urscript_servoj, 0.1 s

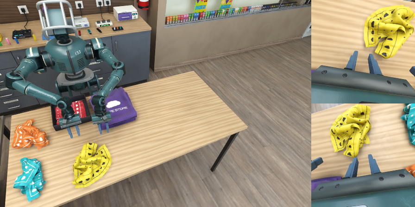R joints 105 17 -114 74 -92 62 59, 627 -93 137, 41 -1 -91, -1 -100 1, 31. L joints 92 14 -97 59 82 -69 40, 656 74 121, 35 -6 -93, -14 -99 1, 32. Torso joints 351. Base. Camera 1397 16 1102, -61 33 -72, 43 90 6
servoj([1.8286, 0.3054, -1.9980, 1.2897, -1.6026, 1.0837, 1.0289]) # right
rq_move(184) # right
servoj([1.6112, 0.2358, -1.6953, 1.0245, 1.4366, -1.2004, 0.6971]) # left
rq_move(181) # left
set_torso([0.351])
set_base([0.000, 0.000, 0.0000])

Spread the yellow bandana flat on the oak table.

servoj([1.5590, 0.1305, -1.6974, 0.8486, 1.3937, -1.1289, 0.6823]) # left
set_base([0.000, 0.000, -0.0001])
